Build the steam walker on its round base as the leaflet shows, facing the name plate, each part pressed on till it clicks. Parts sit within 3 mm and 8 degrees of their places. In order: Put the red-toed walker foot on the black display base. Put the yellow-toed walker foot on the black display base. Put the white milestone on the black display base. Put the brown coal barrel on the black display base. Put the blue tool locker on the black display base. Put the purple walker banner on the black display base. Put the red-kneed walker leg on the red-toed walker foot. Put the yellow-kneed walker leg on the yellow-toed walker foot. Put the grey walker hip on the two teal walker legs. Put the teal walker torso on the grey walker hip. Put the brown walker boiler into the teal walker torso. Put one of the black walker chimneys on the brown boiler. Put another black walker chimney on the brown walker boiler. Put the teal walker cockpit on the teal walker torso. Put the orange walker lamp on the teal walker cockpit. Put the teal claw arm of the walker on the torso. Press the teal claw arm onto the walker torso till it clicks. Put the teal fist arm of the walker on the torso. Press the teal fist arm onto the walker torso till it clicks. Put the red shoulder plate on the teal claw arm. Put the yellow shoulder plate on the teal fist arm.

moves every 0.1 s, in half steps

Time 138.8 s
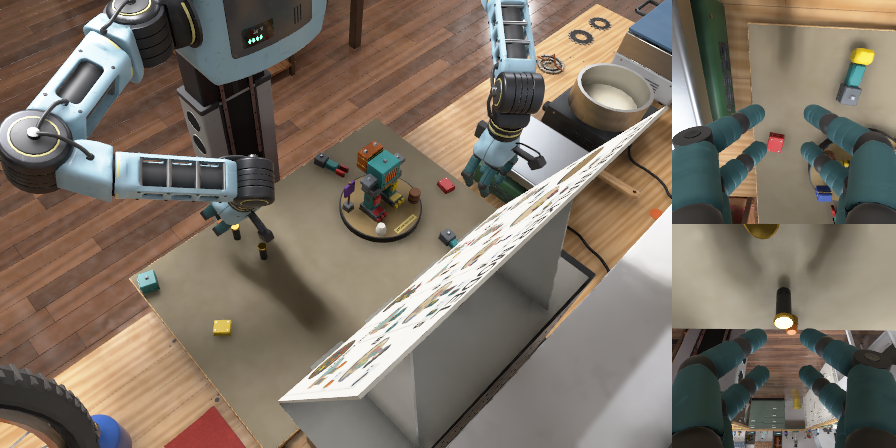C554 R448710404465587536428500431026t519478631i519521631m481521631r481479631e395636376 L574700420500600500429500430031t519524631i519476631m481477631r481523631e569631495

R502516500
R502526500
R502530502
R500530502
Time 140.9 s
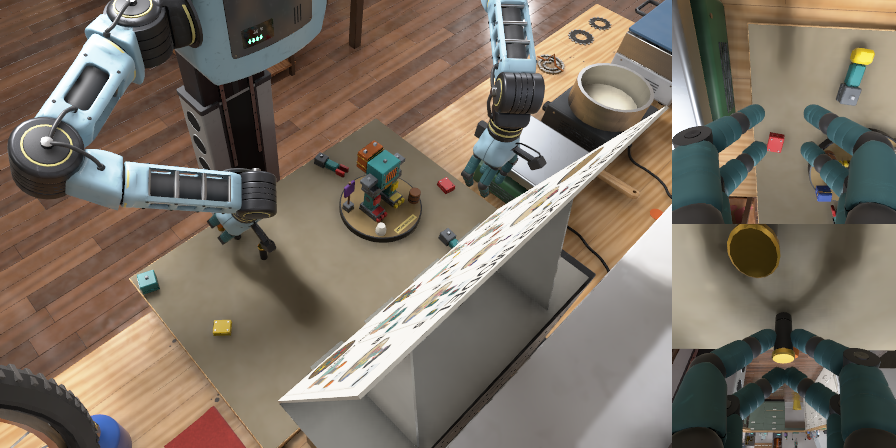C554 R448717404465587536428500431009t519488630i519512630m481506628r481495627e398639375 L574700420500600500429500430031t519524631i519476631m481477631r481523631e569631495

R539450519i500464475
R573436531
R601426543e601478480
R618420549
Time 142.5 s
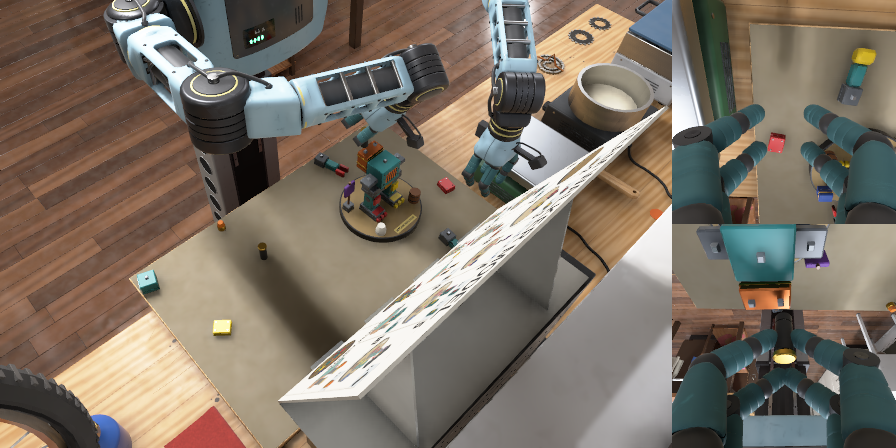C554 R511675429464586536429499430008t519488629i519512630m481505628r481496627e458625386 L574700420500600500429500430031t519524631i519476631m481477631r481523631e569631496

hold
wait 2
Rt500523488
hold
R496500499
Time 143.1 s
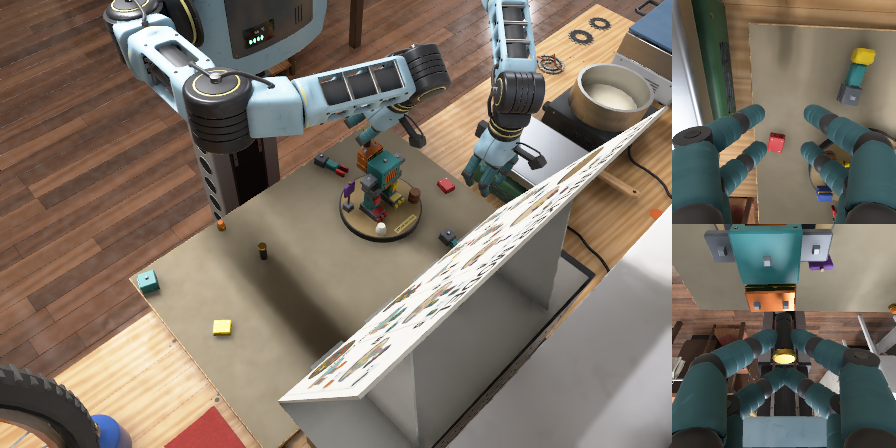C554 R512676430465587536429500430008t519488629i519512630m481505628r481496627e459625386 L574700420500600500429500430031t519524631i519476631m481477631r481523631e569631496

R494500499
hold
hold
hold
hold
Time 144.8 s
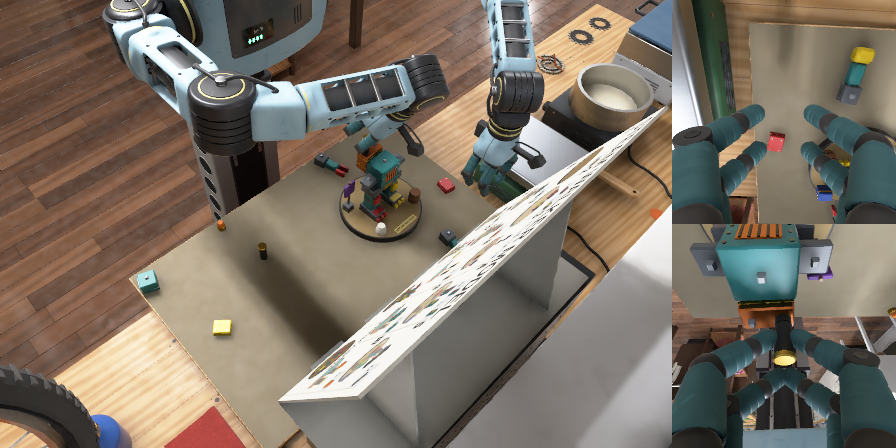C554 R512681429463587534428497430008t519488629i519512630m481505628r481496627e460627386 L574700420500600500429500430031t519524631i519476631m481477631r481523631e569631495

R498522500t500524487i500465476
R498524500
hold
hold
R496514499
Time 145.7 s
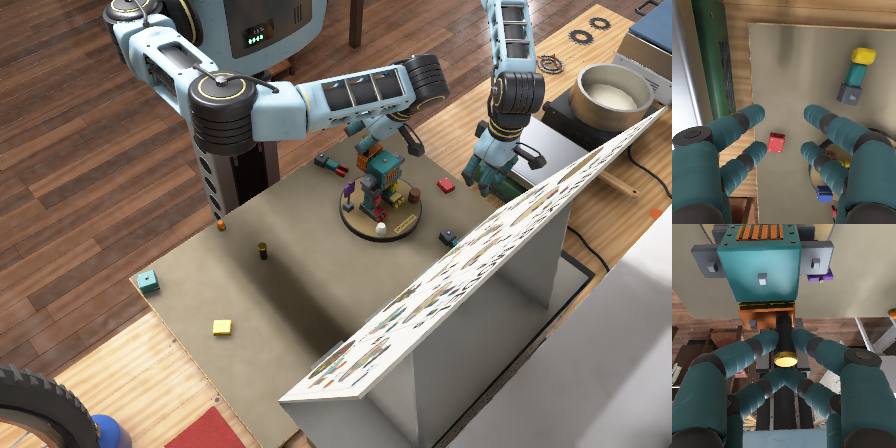C554 R512681429464587534428497430008t518489629i519513630m481505628r481496627e460627387 L574700420500600500429500430031t519524631i519476631m481477631r481523631e569631495

hold
hold
R496498501t500517491i500471483m500478486r500521486
Rt500506498i500489496m500492496r500508496
R496496501t500499500i500501500m500501500r500499500
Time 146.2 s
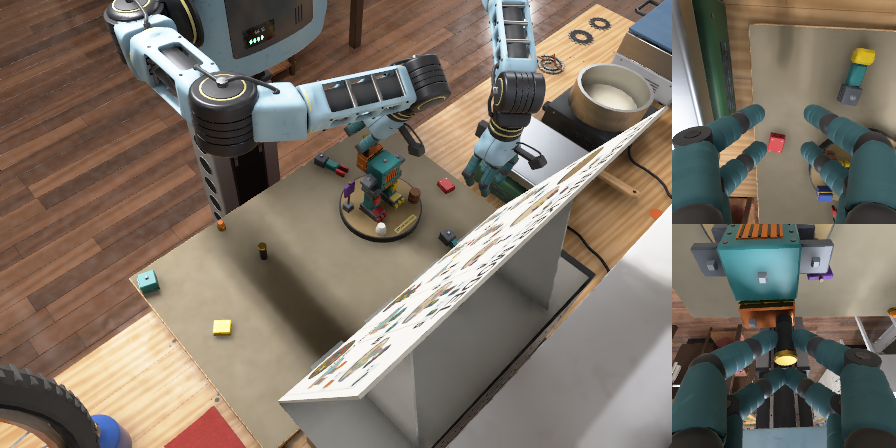C554 R512681429463587534429497430009t518488629i519514630m481506628r481495628e460627386 L574700420500600500429500430031t519524631i519476631m481477631r481523631e569631496

Rt500497500i500503500m500503500r500497500
R496494501t500496500i500505500m500505500r500495500
Rt500493501i500507500m500510502r500489502
R496494501t500492501i500505500m500511502r500488502
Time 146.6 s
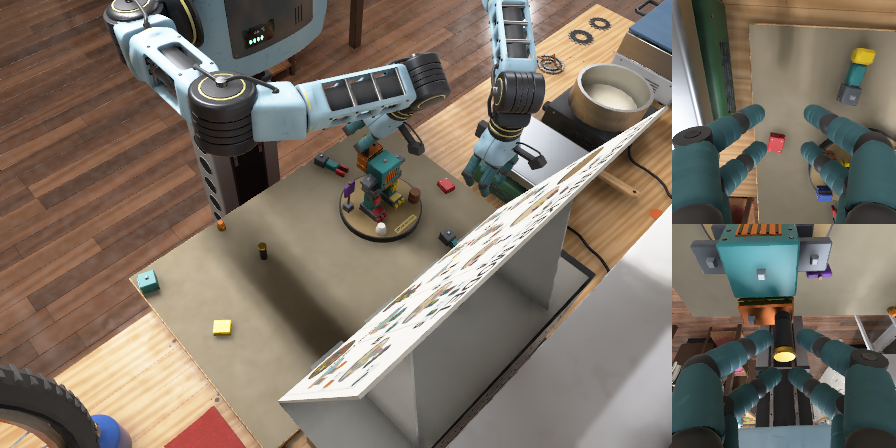C554 R512680429463587534429497430021t518482630i519519631m481513629r481487629e460627386 L574700420500600500429500430031t519524631i519476631m481477631r481523631e569631496

R498494502t500496501m500509502r500490502
R498480502m500506502r500494502
R498462502t500500501r500496501
R498426502i500501501r500498501
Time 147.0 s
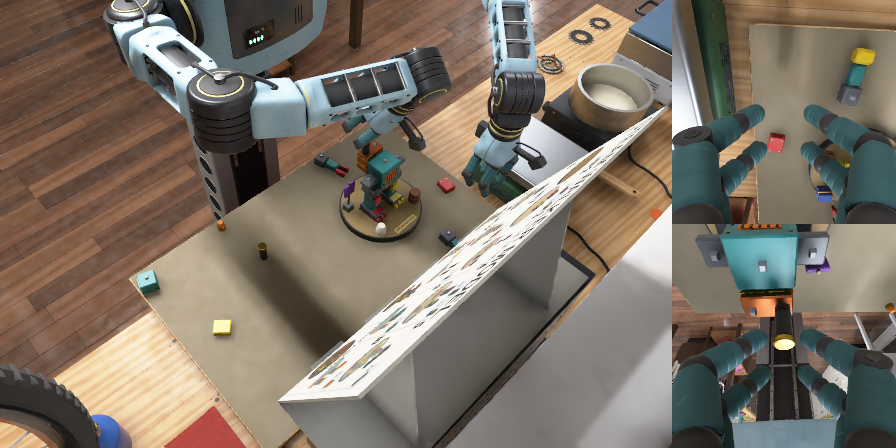C554 R512676429463586534428497430026t518479631i519521630m481521631r481480631e460626386 L574700420500600500429500430031t519524631i519476631m481477631r481523631e569631496

R492400498498502498500m500501500
R472410488494514492500e461448483
R448442474487528487500
R429484459481540483500
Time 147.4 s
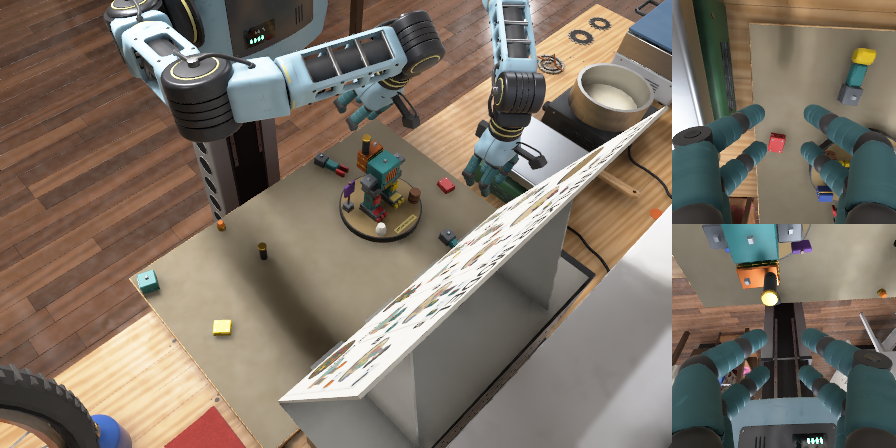C554 R508663427471590533422497437027t518479631i519522631m481521631r481479631e454618384 L574700420500600500429500430031t519524631i519476631m481477631r481523631e569631496

R417518448477546483500
R414550444477546484500
R415576442476542486500
R415590440476540488500
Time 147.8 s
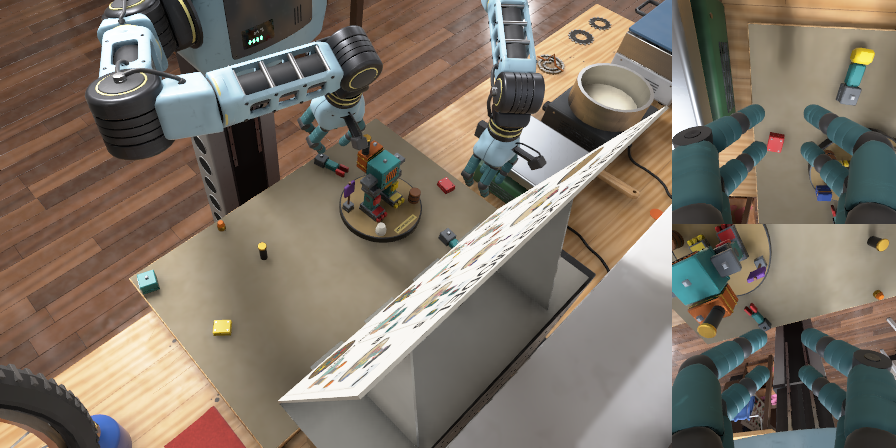C554 R495672417487596526409499459027t518479631i519522631m481521631r481479631e433617375 L574700420500600500429500430031t519524631i519476631m481477631r481523631e569631496

R414596437476540490500
R410596435476540490500
R404596433473540492500
R399596432473540494500e379534507
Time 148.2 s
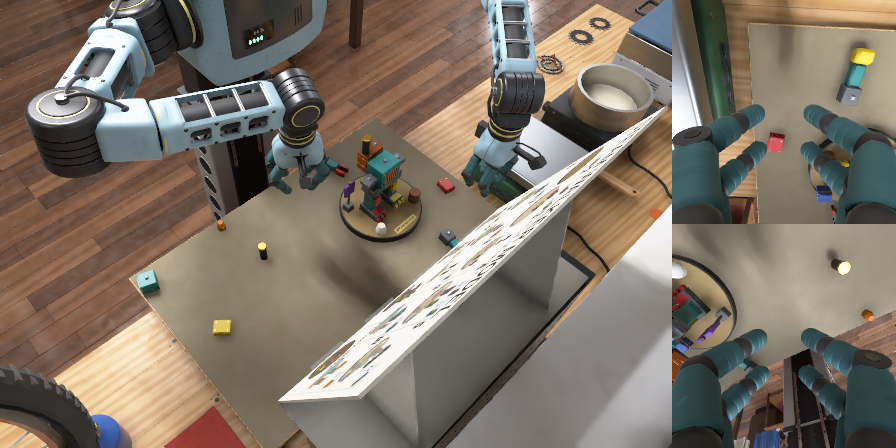C554 R480688406497599514402500482027t518479631i519522631m481521631r481479631e413623373 L574700420500600500429500430031t519524631i519476631m481477631r481523631e569631496

R397598431472538496500e381536516
R409602440478532497500e405536520
R426602455482526500500e431540517
R455590473e470532507
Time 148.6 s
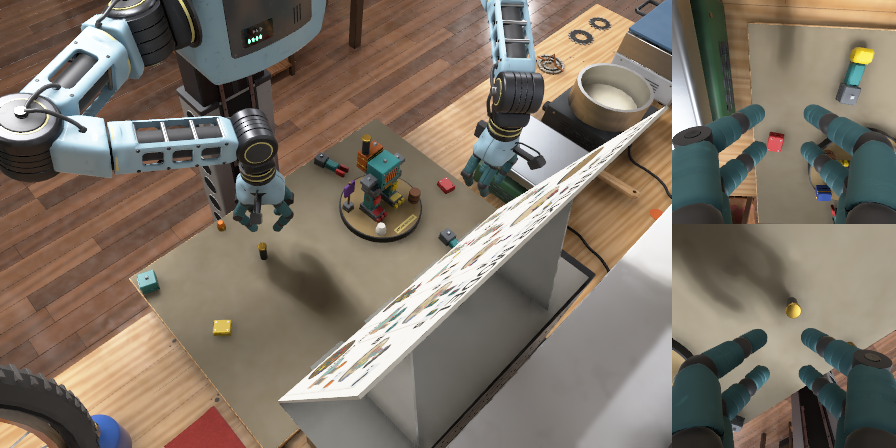C554 R466705396500600502400500500027t518479631i519522631m481521631r481479631e396629376 L574700420500600500429500430031t519524631i519476631m481477631r481523631e569631495

R478570487
R493540496
hold
R498506502498500500500
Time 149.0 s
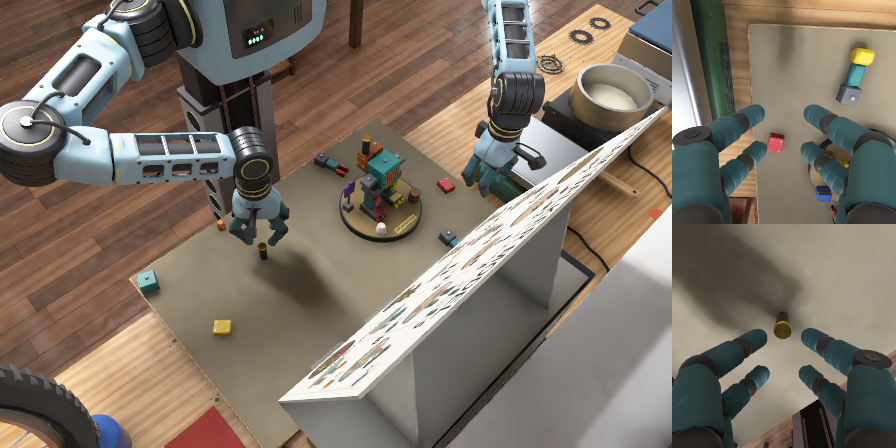C554 R464712395500600501400500501027t518479631i519522631m481521631r481479631e394632376 L574700420500600500429500430031t519524631i519476631m481477631r481523631e569631495

R500500502
hold
hold
R500508502
R500516502
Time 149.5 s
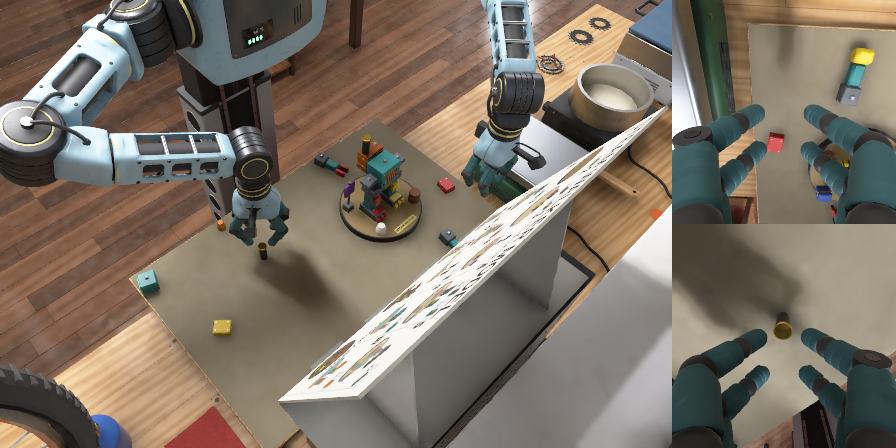C554 R464712395500600500400500502027t518479631i519522631m481521631r481479631e395633376 L574700420500600500429500430031t519524631i519476631m481477631r481523631e569631495

R500526502
R500530502
R500530502
R500526502
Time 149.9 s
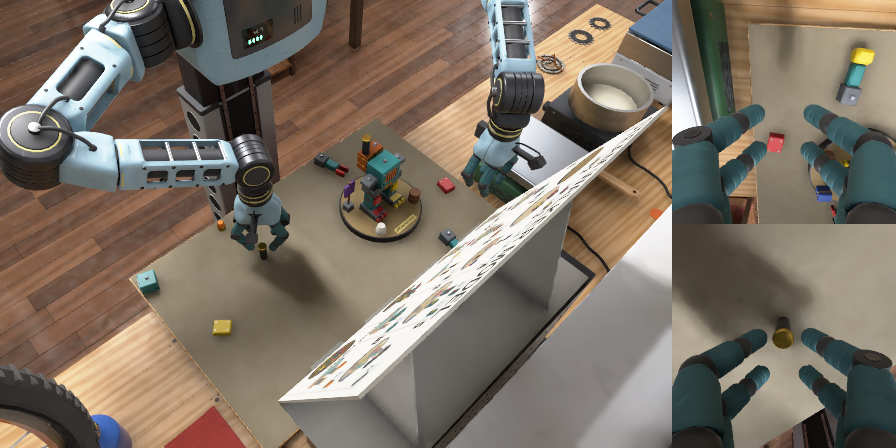C554 R465716395500600500400500502027t518479631i519522631m481521631r481479631e396634375 L574700420500600500429500430031t519524631i519476631m481477631r481523631e569631495

R498520502
R498512502
R500506502
hold
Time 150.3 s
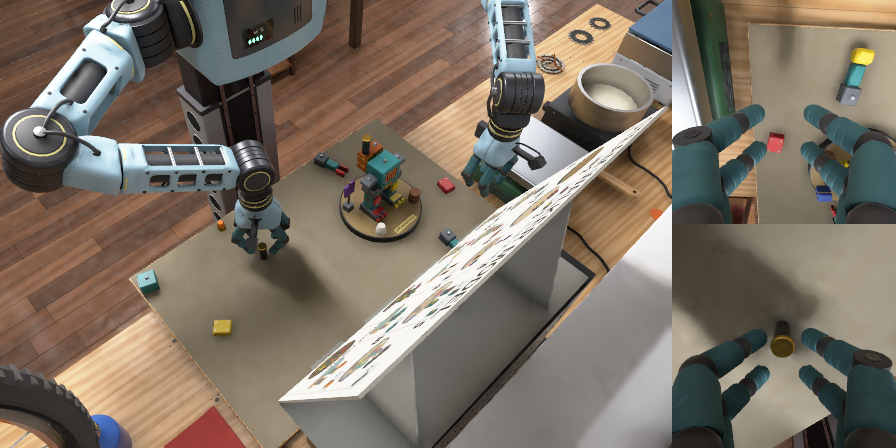C554 R464720395500600500400500502027t518479631i519522631m481521631r481479631e397635375 L574700420500600500429500430031t519524631i519476631m481477631r481523631e569631495

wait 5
R499498504
hold
hold
hold
R500500502t500511500i500489500m500489500r500511500
R500502502t500507498i500489497m500490497r500510497
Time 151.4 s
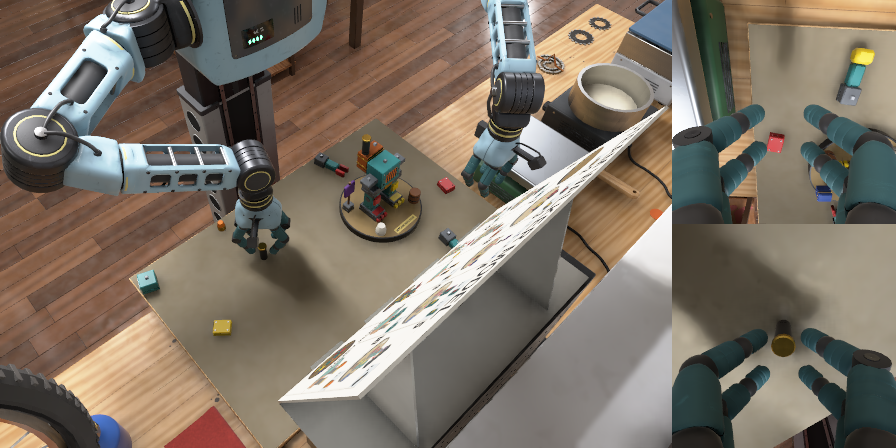C554 R465720395500600500400500502023t518481631i519520632m481520631r481481631e397635375 L574700420500600500429500430031t519524631i519476631m481477631r481523631e569631495

Rt500504500i500495500m500497500r500504500
R500502502t500502500i500498500m500496500r500504500
Rt500499500i500501500m500498501
Rt500499500m500497501
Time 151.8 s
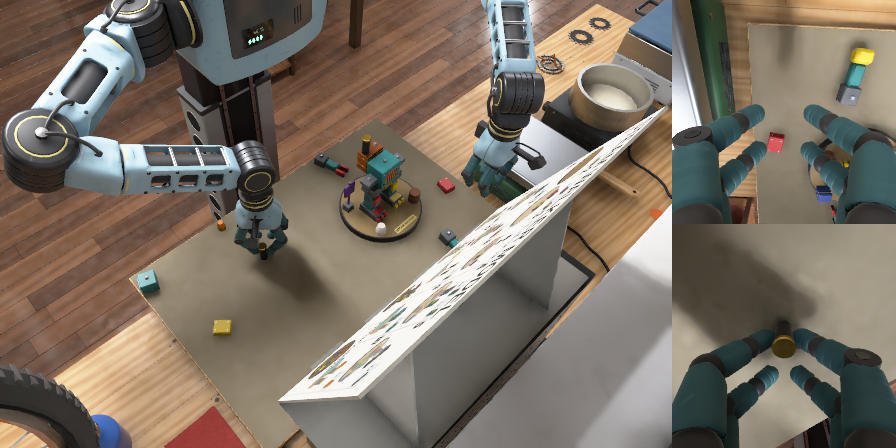C554 R465720395500600500400500502013t518485631i519515631m481513631r481488631e397635375 L574700420500600500429500430031t519524631i519476631m481477631r481523631e569631495

R500498502t500508497i500487495m500490496r500510496
R500494502t500519492i500473487m500477487r500523487
R500480502t500526486i500463476m500467476r500533476
R499460504m500472479r500528479
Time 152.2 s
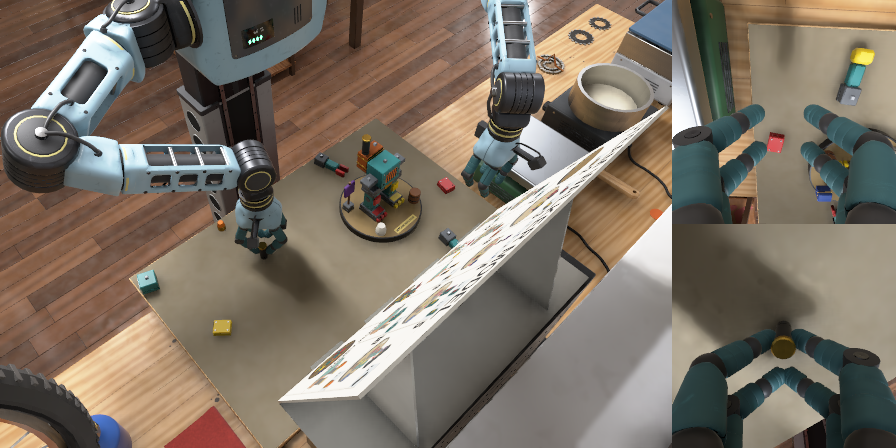C554 R465720395500600500400500501008t518488630i519512630m481505628r481495628e397635375 L574700420500600500429500430031t519524631i519476631m481477631r481523631e569631495

R501426504500502500500t500525486i500464475r500528479
R508398510m500472480r500528480e491464504
R535384528500506500500
R561384549500508500500
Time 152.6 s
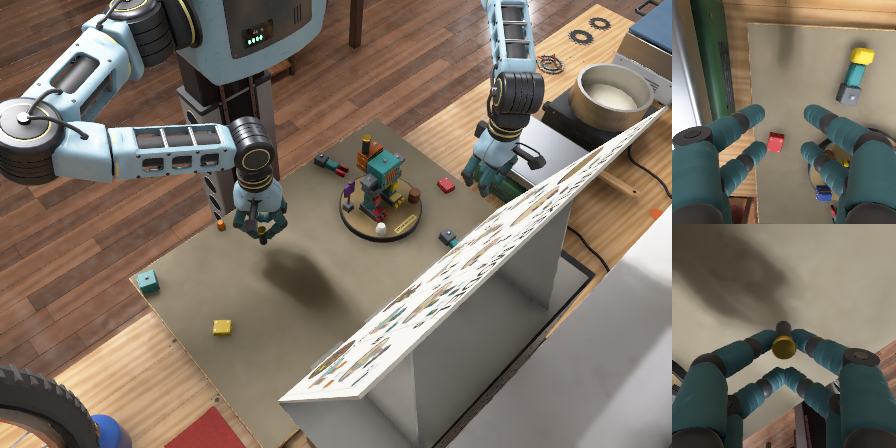C554 R466705396501600500400501503008t518488630i519512630m481505628r481495628e395630376 L574700420500600500429500430031t519524631i519476631m481477631r481523631e569631495

R584390564500510502500
R592392572500512502500
R596392575502512500500e626438498
R595390577502512500500
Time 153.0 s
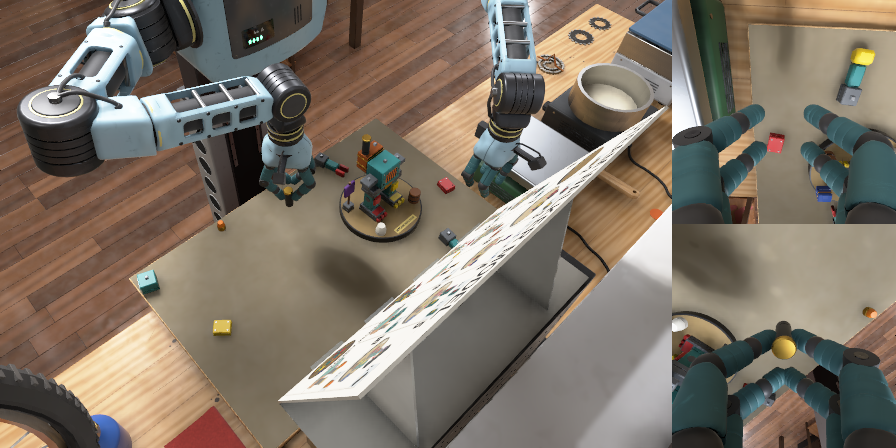C554 R481687406500600499400500509008t518488630i519512630m481505628r481495628e413622373 L574700420500600500429500430031t519524631i519476631m481477631r481523631e569631495

R593390577502512498500
R593390577500512500500
R595392577500512498500
R597396577502512498500
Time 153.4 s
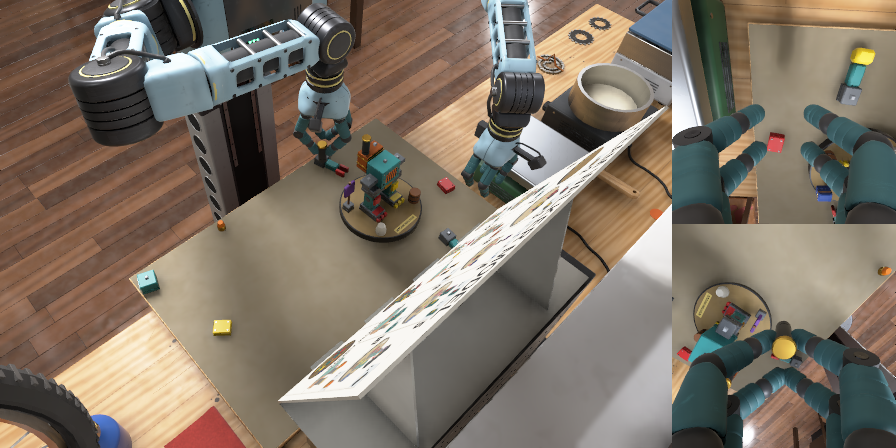C554 R496670418500600499401500516008t518488630i519512630m481505628r481495628e433611377 L574700420500600500429500430031t519524631i519476631m481477631r481523631e569631495

R601412580502514498500
R604438583502514498500e613460571
R599482580500512498500
R587526569500510498500
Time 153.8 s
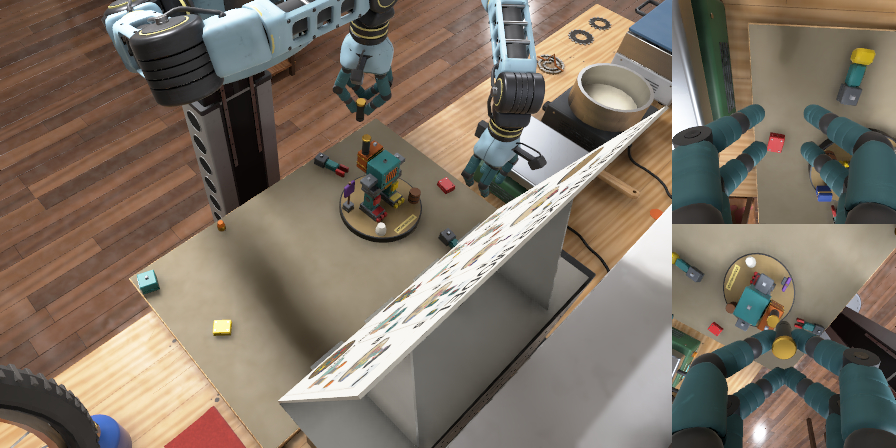C554 R513658431499600500403499523008t518488630i519512630m481505628r481495628e451604387 L574700420500600500429500430031t519524631i519476631m481477631r481523631e569631495

R557574548500508498500
R529604525
R506602508
R498578502
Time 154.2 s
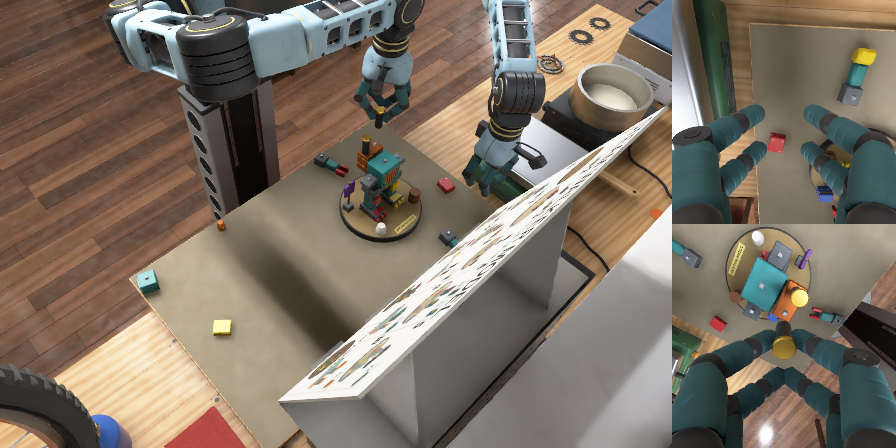C554 R521672437499600500404499526008t518488630i519512630m481505628r481495628e460609392 L574700420500600500429500430031t519524631i519476631m481477631r481523631e569631495

R496546501
hold
hold
hold
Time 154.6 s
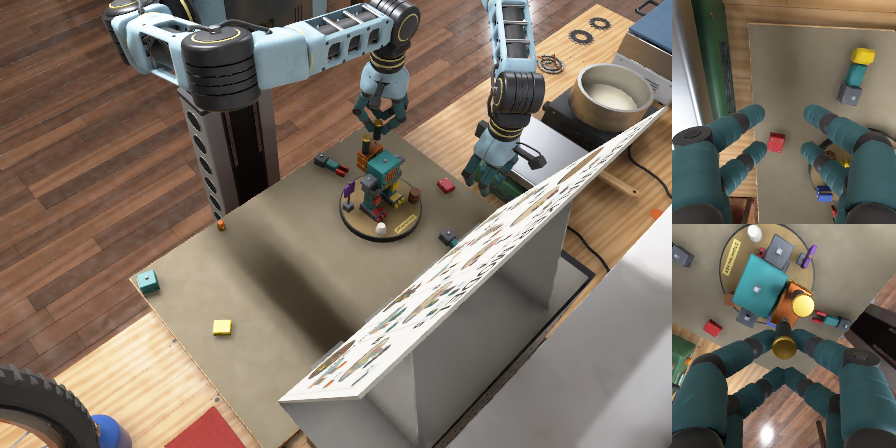C554 R521678437500600500404500526008t518488630i519512630m481505628r481495628e460612391 L574700420500600500429500430031t519524631i519476631m481477631r481523631e569631495

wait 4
R496498499
hold
hold
R496500499
hold
hold
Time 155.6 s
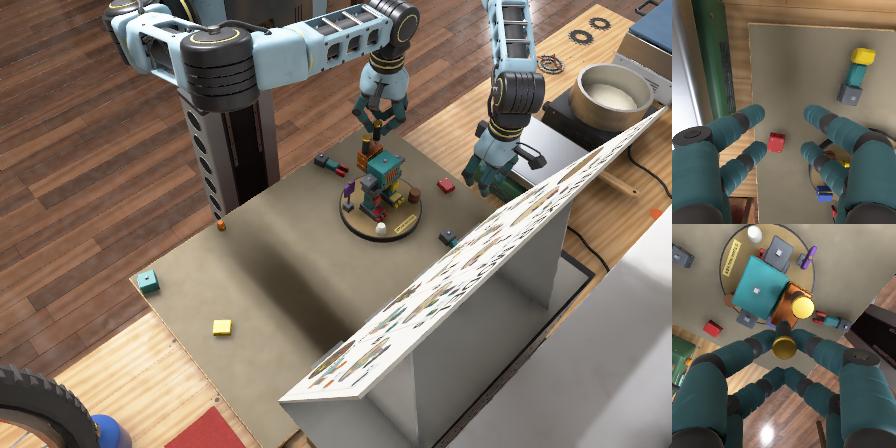C554 R521678436500600500404500526008t518488630i519512630m481505628r481495628e460612391 L574700420500600500429500430031t519524631i519476631m481477631r481523631e569631495

R498506500502500502500
R496510499501500506500
R496514499
R496512499
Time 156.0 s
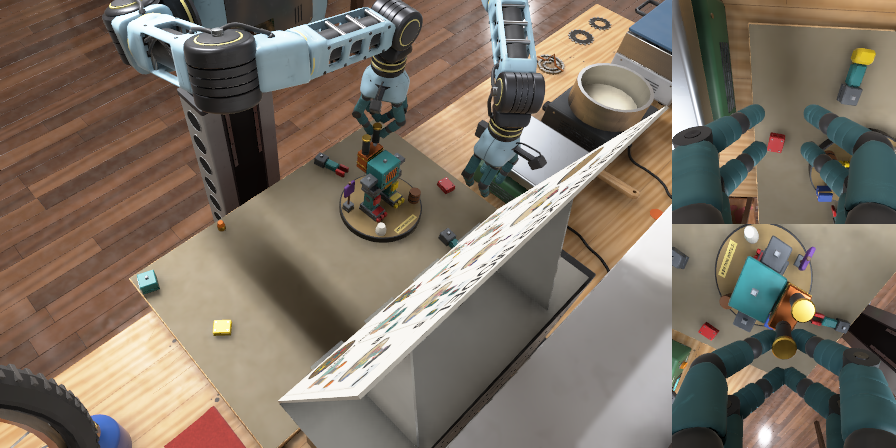C554 R520680436497600500404497526008t518488630i519512630m481505628r481495628e461613391 L574700420500600500429500430031t519524631i519476631m481477631r481523631e569631495

R498510502t500524487i500463475
R498510502
R498512502
R498512500
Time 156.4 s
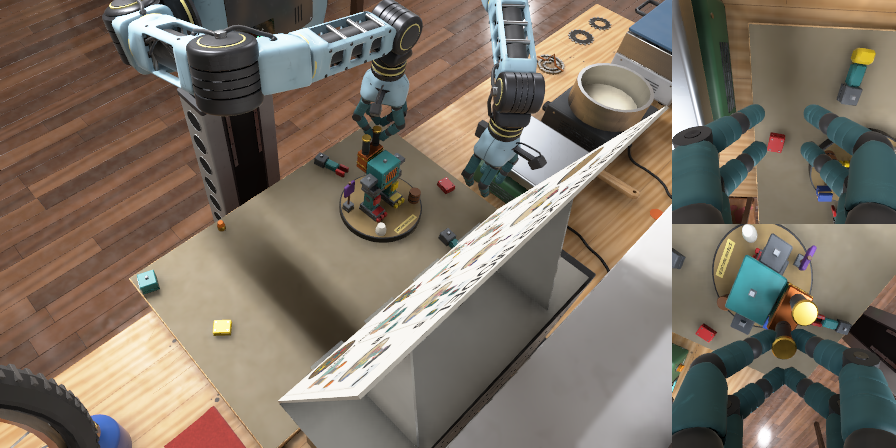C554 R520682436497600500404497526008t518488630i519512630m481505628r481495628e461613391 L574700420500600500429500430031t519524631i519476631m481477631r481523631e569631495

R498514500
R498516500
R496518501
R498520500
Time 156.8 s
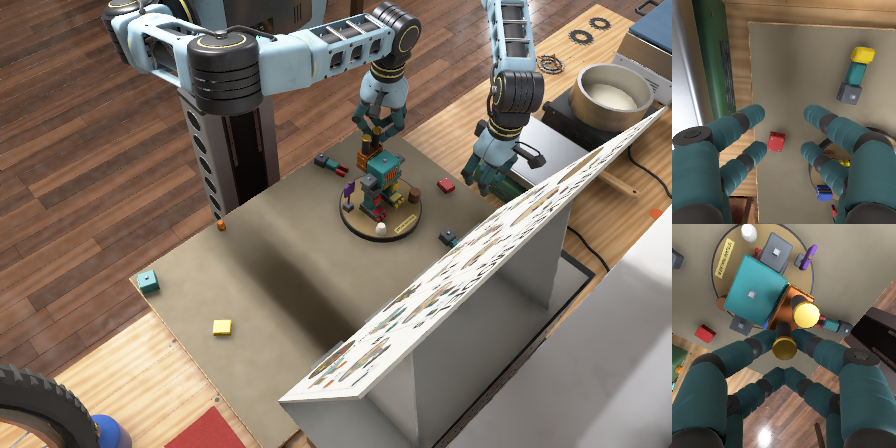C554 R520683436497600500404498526008t518488629i519512630m481505628r481495628e462614391 L574700420500600500429500430031t519524631i519476631m481477631r481523631e569631495

R498522500
R498522498
hold
R498520498
R498514498
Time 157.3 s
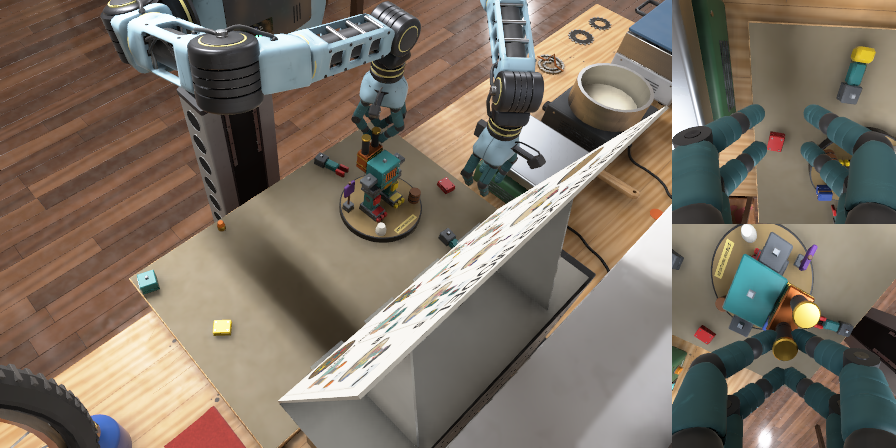C554 R520683436497600499404498527007t518489629i519512630m481505628r481495628e462614392 L574700420500600500429500430031t519524631i519476631m481477631r481523631e569631495

R498506498
R498502498
R498496498
hold
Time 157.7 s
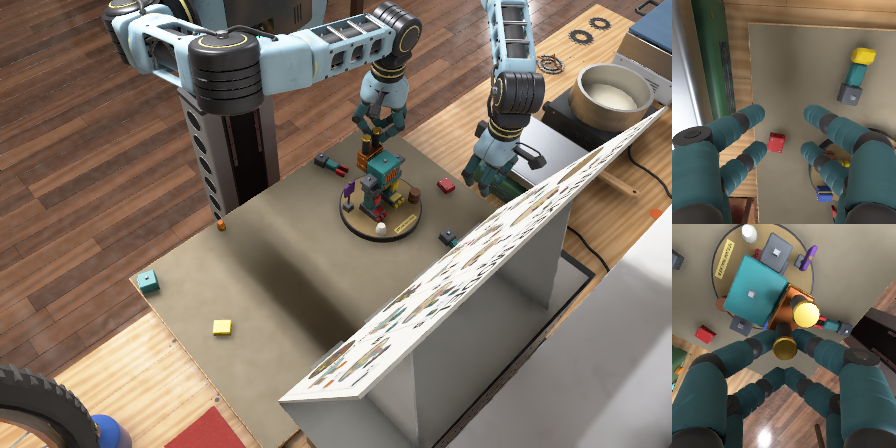C554 R520683436497600499404497527008t518488629i519512630m481505628r481495628e462614391 L574700420500600500429500430031t519524631i519476631m481477631r481523631e569631495

hold
hold
R496498501t500519491i500471483m500478486r500522486
Rt500507498i500489496m500492496r500508496
R498496500t500499500i500501500m500501500r500499500
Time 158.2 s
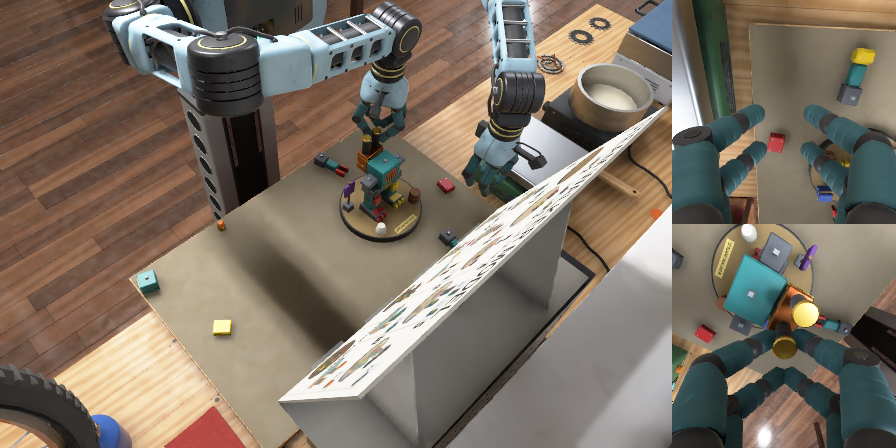C554 R520682436497600500404497526010t518487630i519513631m481506628r481495628e462614391 L574700420500600500429500430031t519524631i519476631m481477631r481523631e569631495

R498496500t500497500i500503500m500503500r500497500
R498496500t500495500i500505500m500505500r500495500
R496494501t500483500i500516500m500519502r500481502
Rt500485501m500519503r500480503
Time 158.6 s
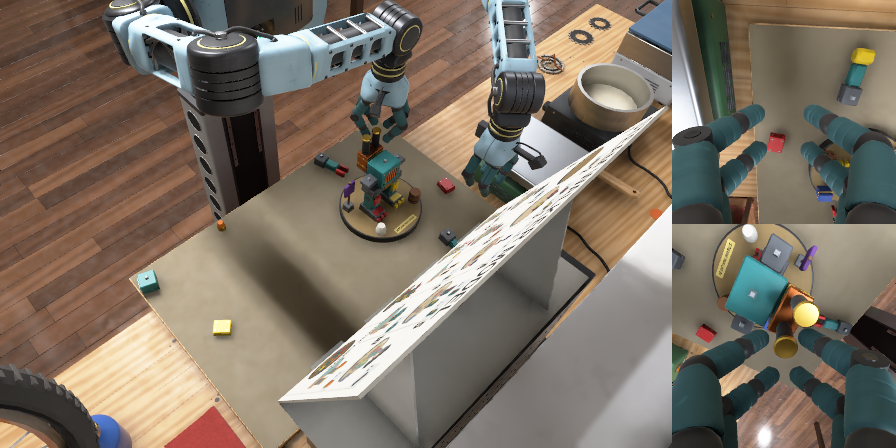C554 R520682436497600500404497526031t518476630i519523631m481517629r481484629e461614391 L574700420500600500429500430031t519524631i519476631m481477631r481523631e569631495

R496492501t500490501i500511500m500516502r500483502
R498478502i500504500m500509501
R496462501500498500500r500495500
R486440499504490499500m500503500
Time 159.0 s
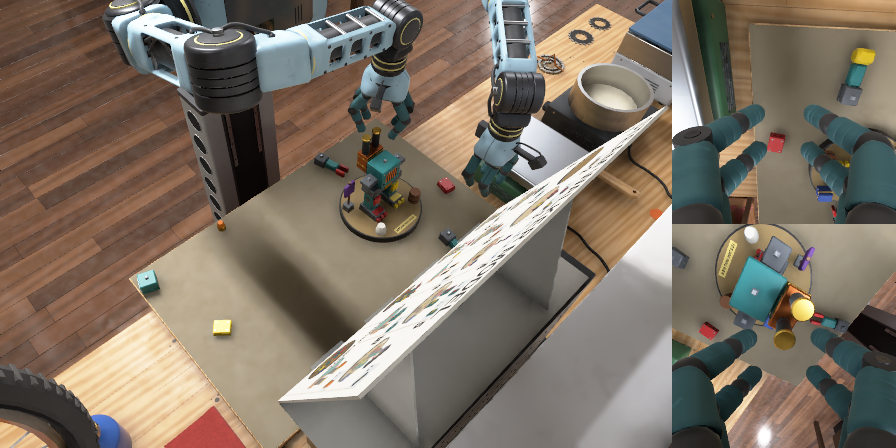C554 R520678436497600500403497526043t518470631i519530631m481528631r481471631e461612391 L574700420500600500429500430031t519524631i519476631m481477631r481523631e569631495

R470432495508478500500
R449444490513462499500
R431466488517448498500
R415486487519438498500
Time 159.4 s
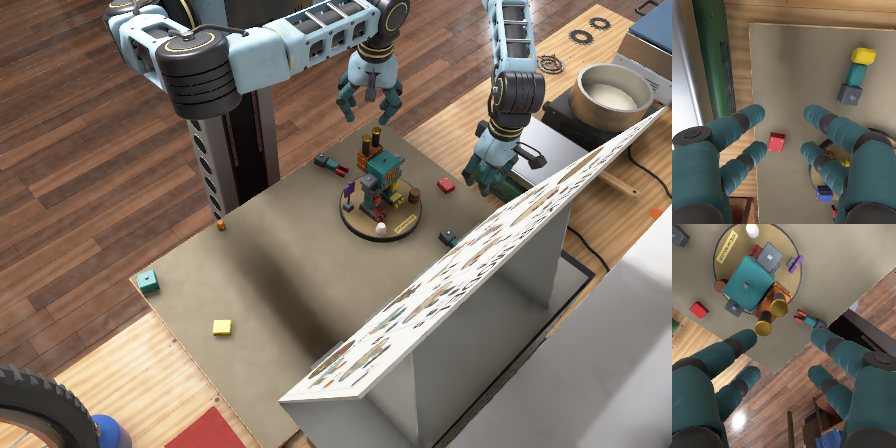C554 R513669435498600507400498504043t518470631i519530631m481530631r481470631e454611386 L574700420500600500429500430031t519524631i519476631m481477631r481523631e569631495

R405498485520436501500
R399514483521436505500
R393528482521436507500
R390540479521436509500
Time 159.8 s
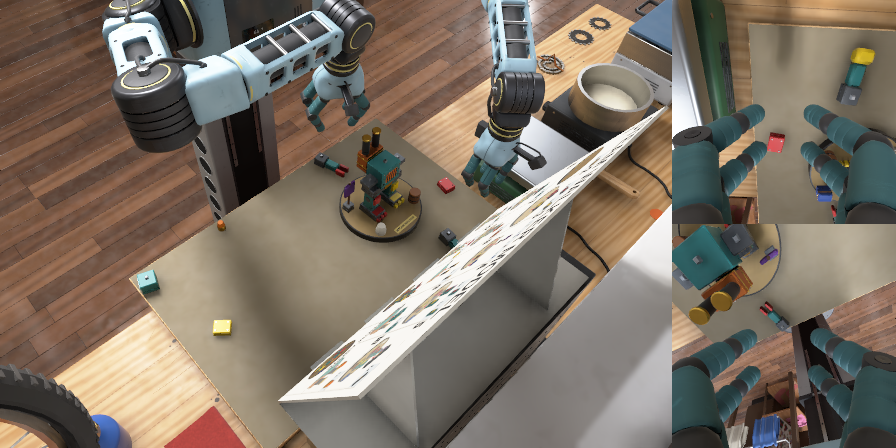C554 R496671432493598517405498468043t518470631i519530631m481530631r481470631e441617378 L574700420500600500429500430031t519524631i519476631m481477631r481523631e569631495

R384546476521436509500e413546466
R381550471518436510500
R377552466518436512500
R374552459515436516500
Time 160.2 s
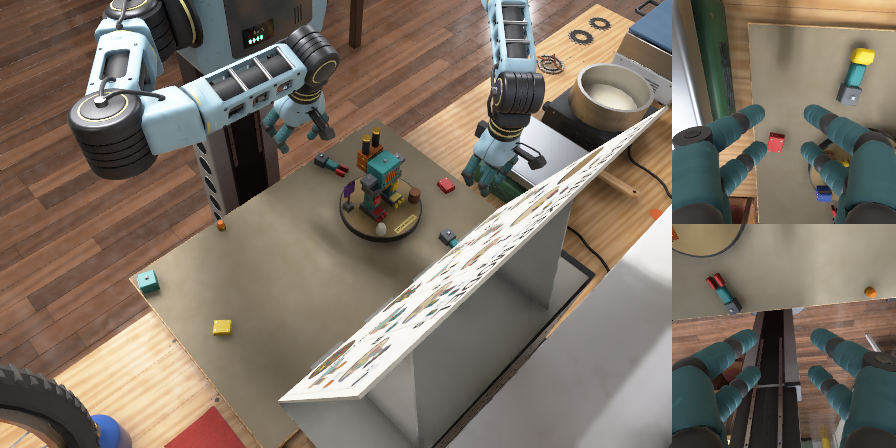C554 R477680427481596522423499437043t518470631i519530631m481530631r481470631e426624373 L574700420500600500429500430031t519524631i519476631m481477631r481523631e569631495

R371552452514438518500
R373550445514438518500
R375550437512438519500
R380550425510436519500
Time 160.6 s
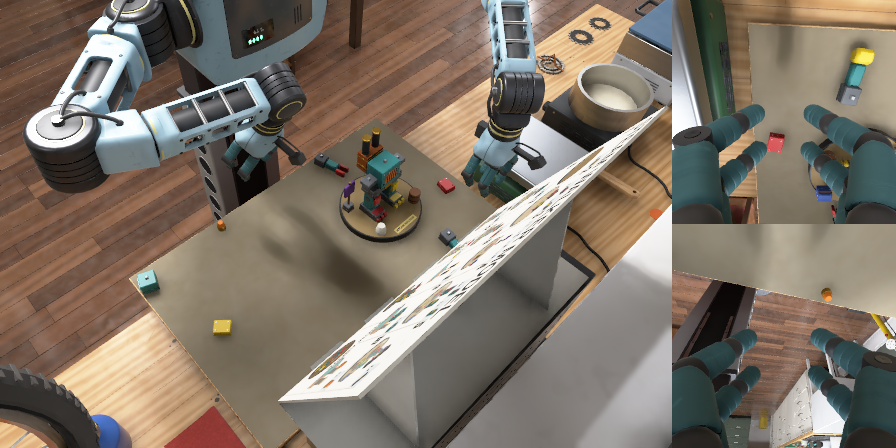C554 R456688417465591520449499414043t518470631i519530631m481530631r481470631e410631372 L574700420500600500429500430031t519524631i519476631m481477631r481523631e569631495

R384550416508436520500e416518516
R384550408507436522500
R382550404505436524500
R379550403503436523500
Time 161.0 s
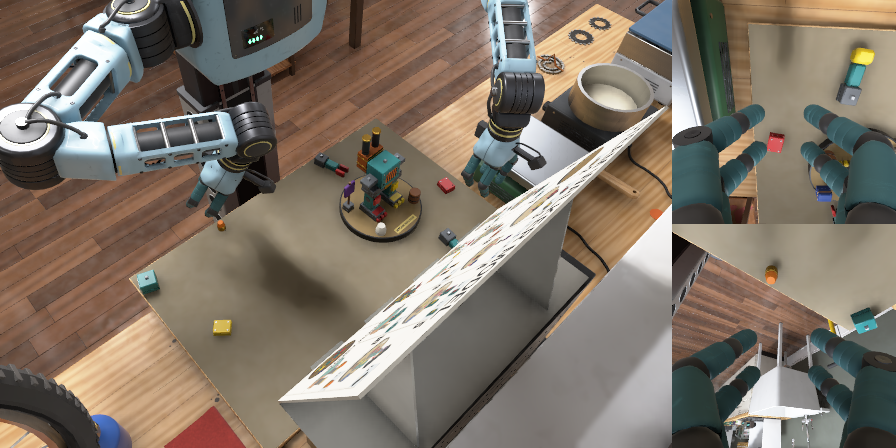C554 R440695404452587511478500402043t518470631i519530631m481530631r481470631e394634376 L574700420500600500429500430031t519524631i519476631m481477631r481523631e569631495

R379550403501436523500
R381550401497436522500
R388550399495436521500
R398548397495438521500
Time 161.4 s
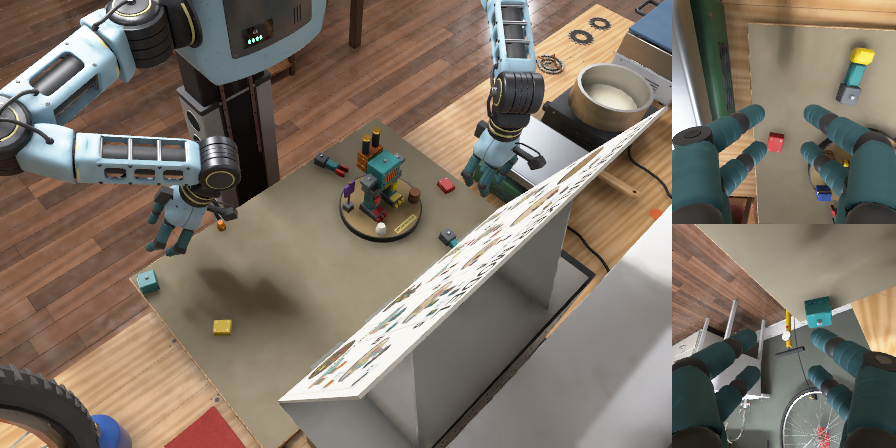C554 R418705384441580489518500402043t518470631i519530631m481530631r481470631e380636383 L574700420500600500429500430031t519524631i519476631m481477631r481523631e569631495

R414546400493442521500
R441546427495458515500
R468544460496474509500
R487532485
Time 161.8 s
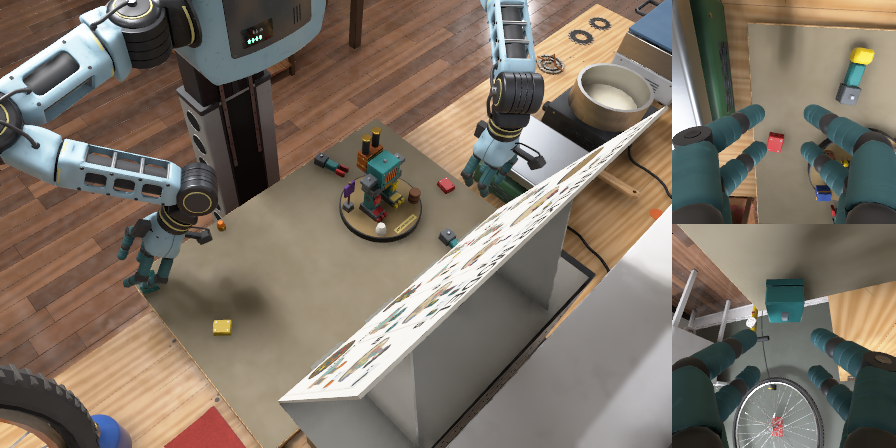C554 R409712373438575475539501408043t518470631i519530631m481530631r481470631e374637388 L574700420500600500429500430031t519524631i519476631m481477631r481523631e569631495

R497518497
hold
hold
hold
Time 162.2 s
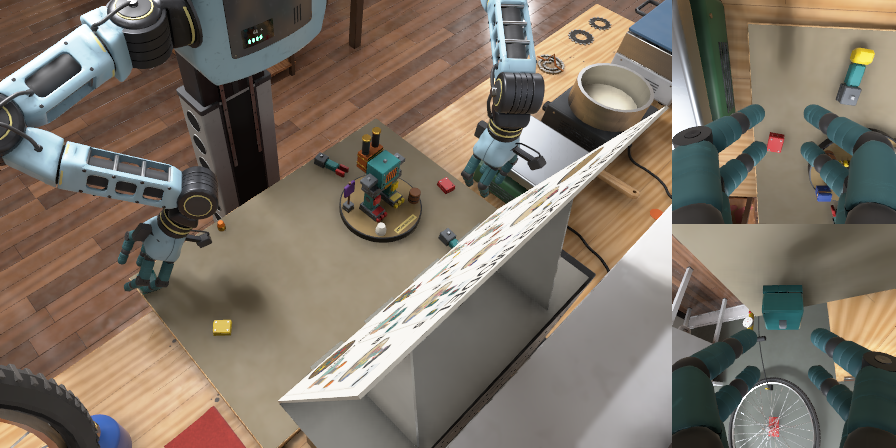C554 R409714372439574473540500408043t518470631i519530631m481530631r481470631e374638387 L574700420500600500429500430031t519524631i519476631m481477631r481523631e569631495

hold
hold
R502498502
R503498505
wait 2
